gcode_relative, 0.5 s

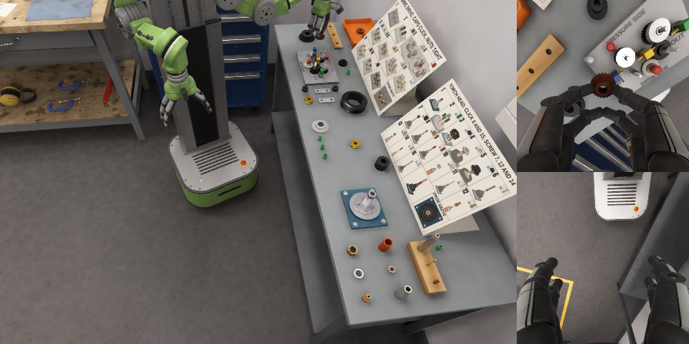R 330 -160 966, 0 0 -100, 0 100 0, 126, tips 18 -74 147, 18 74 147, -18 74 147, -18 -74 147. L 65 533 914, -1 -2 -100, 48 -88 1, 22, tips 19 18 147, 18 -21 147, -18 -5 142, -18 6 142. Base. Camera 1103 -309 1761, -48 27 -83, 45 89 2

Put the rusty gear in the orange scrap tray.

T2 G91 G1 X-26.9 Y76.3 Z-8.7 A2.1 B0.5 C-41.2 S7.4
